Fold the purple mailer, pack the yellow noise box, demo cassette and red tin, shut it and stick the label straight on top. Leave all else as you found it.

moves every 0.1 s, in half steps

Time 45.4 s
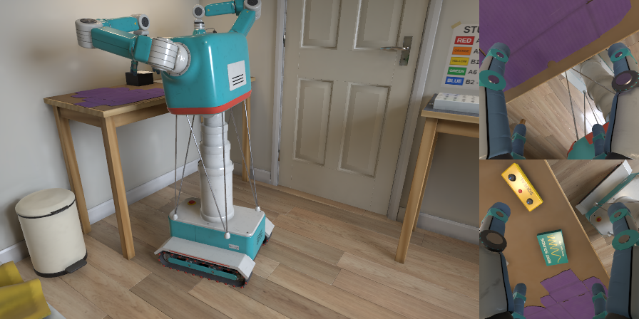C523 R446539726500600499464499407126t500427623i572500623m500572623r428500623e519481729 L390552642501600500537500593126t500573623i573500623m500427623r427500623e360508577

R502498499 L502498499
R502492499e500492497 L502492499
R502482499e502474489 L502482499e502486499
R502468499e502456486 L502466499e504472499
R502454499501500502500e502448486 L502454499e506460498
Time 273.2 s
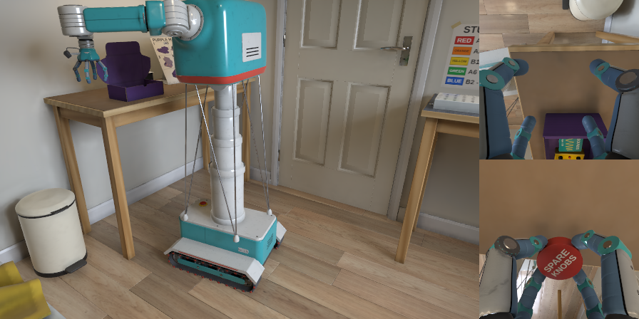C523 R426558722500600500593500536042t500474623i528500622m500529623r472500623e496504748 L343555605499600500401499484090t500551623i551500623m500448623r448500623e367498537

R417500403500444500500
R415500401500444500500
R415498404500444500500
R415498404500444500500
R417498403500446500500
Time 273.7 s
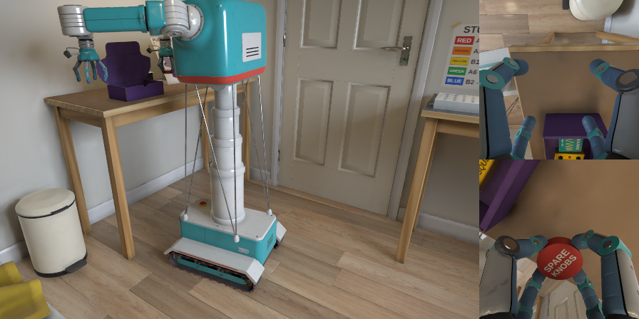C523 R403559695500600500562500578042t500474623i528500622m500529623r472500623e465511737 L343555605499600500401499484090t500551623i551500623m500448623r448500623e367498537

R417498403500446500500
R415498401500444500500
R417498403500444500500
R417498403500444500500
R418498404498444501500
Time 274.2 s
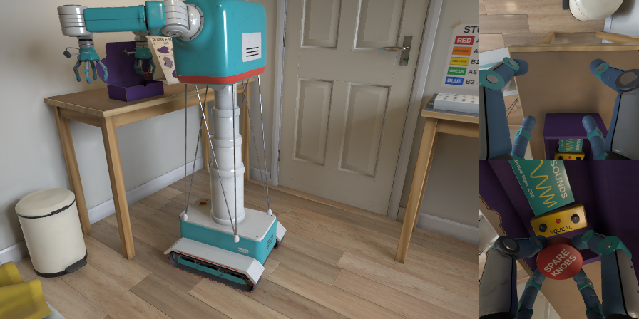C523 R380559669501600500515500599042t500474623i528500622m500529623r472500623e440509714 L343555605499600500401499484090t500551623i551500623m500448623r448500623e367498537

R419498406500446503500
R435496424501456502500
R455496446500468500500
R477498472498482501500
hold
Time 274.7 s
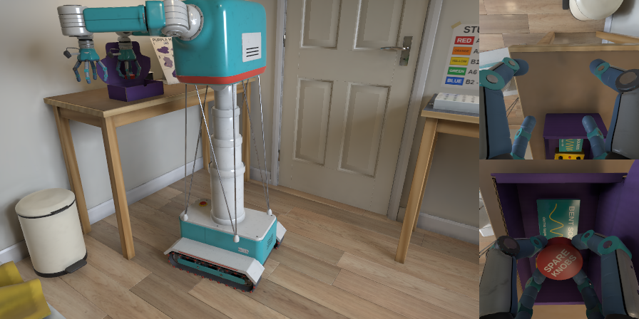C523 R367559653500600500484500599042t500474623i528500622m500529623r472500623e429505691 L343555605499600500401499484090t500551623i551500623m500448623r448500623e367498537

R500496500501500502500
R503496500
R502500499
R499512498
R496528498
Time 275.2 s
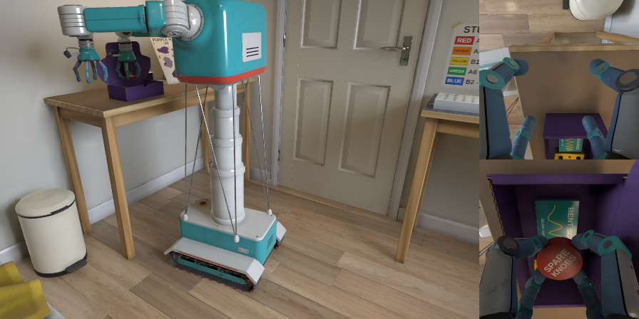C523 R367561653500600500484500599042t500474623i528500622m500529623r472500623e429506691 L343555605499600500401499484090t500551623i551500623m500448623r448500623e367498537

R498548497
R498560497500498500500
R499560498
R500550500
R500530500
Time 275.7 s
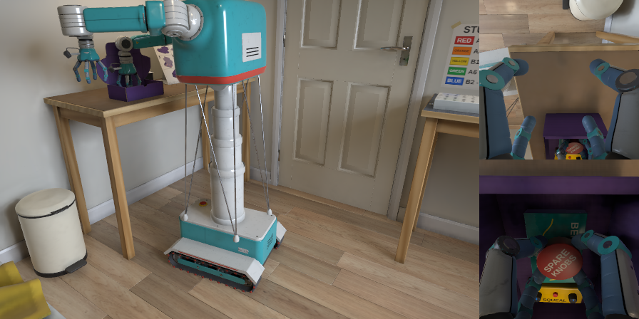C523 R366576653500600500484500599042t500474623i528500622m500529623r472500623e430513687 L343555605499600500401499484090t500551623i551500623m500448623r448500623e367498537

R502516499
R502506499
hold
hold
Rt500509497i488500496m500487496r513500495
R502496499t500501500i499500500m500499500r501500500
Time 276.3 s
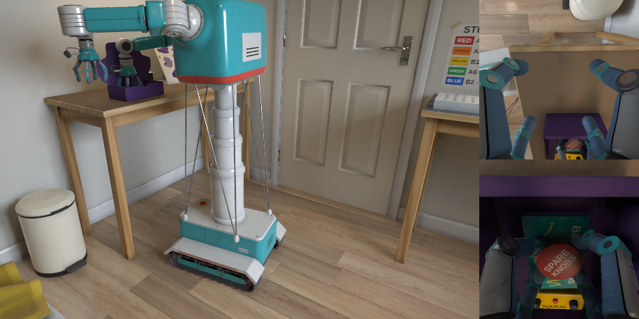C523 R366578653500600500483500599043t500473623i528500623m500529623r472500623e430514686 L343555605499600500401499484090t500551623i551500623m500448623r448500623e367498537

Rt500498500i501500500m500501500r499500500
Rt500497500i502500500m500502500r498500500
Rt500497500i503500500m500503500r497500500
Rt500492500i508500500m500508500r493500500
Rt500488500i510500500m500509500r491500500
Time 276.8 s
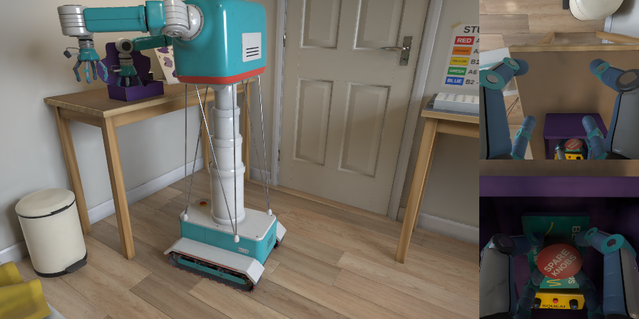C523 R366578653500600500484500599055t500467623i534500623m500535623r466500623e430514686 L343555605499600500401499484090t500551623i551500623m500448623r448500623e367498537

Rt500487499i507500500m500506500
Rt500492499
Rt500499500
R503496500t500503500i501500500
R503494500
